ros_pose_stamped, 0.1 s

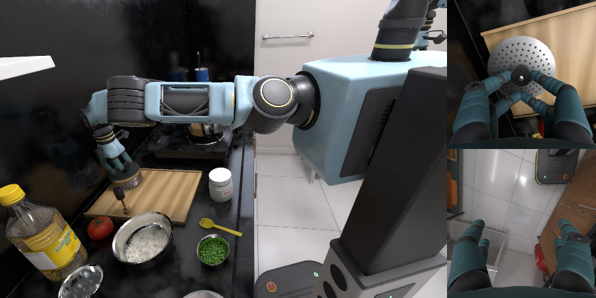R 332 -402 337, 0 0 -100, 0 100 0, 112, tips 19 -66 131, 19 66 131, -19 66 131, -19 -66 131. L 372 673 79, 3 0 -100, -55 -83 -1, 25, tips 19 20 129, 19 -21 131, -19 -6 125, -19 4 125. Base. Camera -300 404 535, 83 -16 -54, -22 -97 -5
right_pose: {position: {x: 0.3317, y: -0.4016, z: 0.3372}, orientation: {x: 0.000, y: -1.000, z: 0.000, w: 0.001}}
right_gripper: {position: 0.1117}
right_thumb: {thumb_x: 0.0186, thumb_y: -0.0658, thumb_z: 0.1312}
right_index: {index_x: 0.0186, index_y: 0.0657, index_z: 0.1312}
right_middle: {middle_x: -0.0186, middle_y: 0.0657, middle_z: 0.1312}
right_ring: {ring_x: -0.0186, ring_y: -0.0657, ring_z: 0.1312}
left_pose: {position: {x: 0.3723, y: 0.6729, z: 0.0789}, orientation: {x: -0.957, y: 0.288, z: -0.015, w: 0.002}}
left_gripper: {position: 0.0245}
left_thumb: {thumb_x: 0.0192, thumb_y: 0.0197, thumb_z: 0.1295}
left_index: {index_x: 0.0186, index_y: -0.0210, index_z: 0.1306}
left_middle: {middle_x: -0.0186, middle_y: -0.0061, middle_z: 0.1255}
left_ring: {ring_x: -0.0186, ring_y: 0.0040, ring_z: 0.1252}
base: {forward: 0.0000, left: 0.0000, turn_left: 0.000}

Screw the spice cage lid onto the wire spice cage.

right_pose: {position: {x: 0.3319, y: -0.4015, z: 0.3370}, orientation: {x: 0.000, y: -1.000, z: 0.000, w: 0.001}}
left_pose: {position: {x: 0.3721, y: 0.6732, z: 0.0778}, orientation: {x: -0.957, y: 0.289, z: -0.014, w: 0.003}}
left_gripper: {position: 0.0094}
left_thumb: {thumb_x: 0.0188, thumb_y: -0.0064, thumb_z: 0.1175}
left_index: {index_x: 0.0186, index_y: 0.0192, index_z: 0.1076}
left_middle: {middle_x: -0.0186, middle_y: 0.0144, middle_z: 0.1115}
left_ring: {ring_x: -0.0186, ring_y: -0.0150, ring_z: 0.1112}
base: {forward: 0.0000, left: 0.0001, turn_left: 0.000}
